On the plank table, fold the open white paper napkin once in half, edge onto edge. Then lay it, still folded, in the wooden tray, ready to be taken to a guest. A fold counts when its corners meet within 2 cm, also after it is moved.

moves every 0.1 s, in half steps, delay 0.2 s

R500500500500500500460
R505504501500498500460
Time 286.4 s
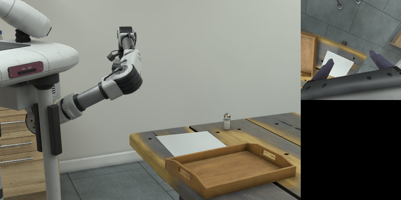C515 R472617725501600500415501553110e478588640

R516508504500496500460
R534520510500490500500
R553530514500484500500
R572544519500480500460
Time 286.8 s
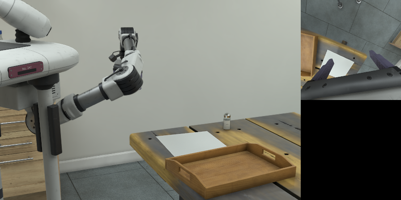C515 R474618726501600500414501551108e478589641

R584550524500478500464e516536518
R591556527500474500500e515536524
R593560526502474499500e514538527
R590562525502474499500e512540528
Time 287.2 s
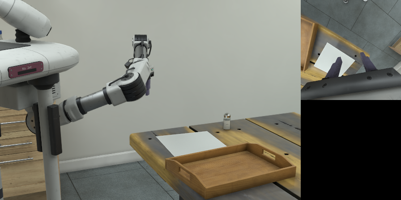C515 R490627730500600499407500537051e482596644

R590562525502474499500e511538533
R587564524502472499500e510538536
R586568525502474499500e507538538
R584572524502474499500e504538542
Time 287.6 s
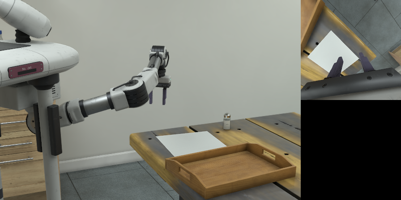C515 R509640735500600499402500518050e484604651

R582576523502474499500e502538546
R577578523502474499500
R575582523501474497500
R568588520501472497500
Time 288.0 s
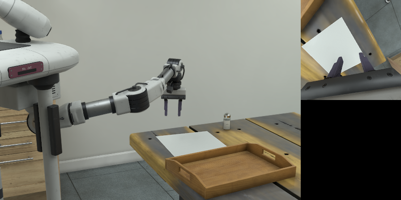C515 R526656740499600500400499499050e485612660

R561592519502472499500
R552592516502476499500
R539588511502478499500
R526576508501484497500
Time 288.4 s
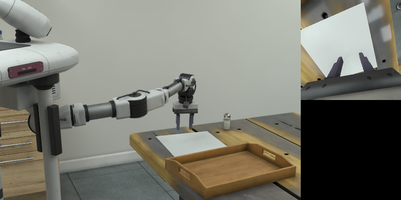C515 R540674744499600499402499479050e484622673

R515560505
R508544505
R504530502502500499500e499508503
R501518502
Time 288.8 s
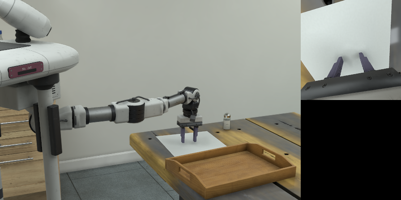C515 R545688745500600499405500470050e481630681

hold
hold
R493512497
R486504492
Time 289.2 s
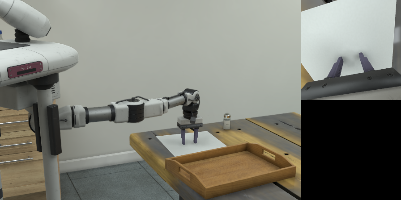C515 R545690745501600500405501470050e481630681

R474502483499498503500
R461502474
R449502466501496502500
R438500460501494502500e519502409
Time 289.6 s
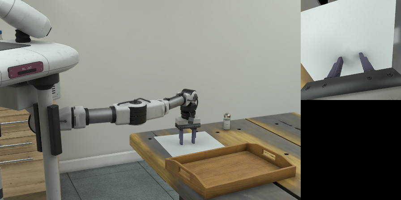C515 R542690743501600500405501469050e483630675

R434500456499494503500e513498413
R434500456498496501500e507500419
R442500463498496501500e504502437
R454500470e500502451
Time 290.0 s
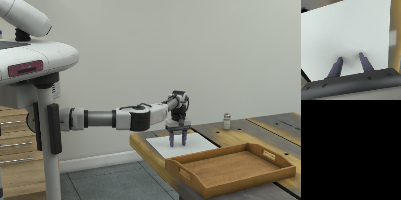C515 R531690736501600500406501466050e487631656

R469500479501498502500e500502465
R480500486501498502500e500502481
R490500495e500496493
Re500500500
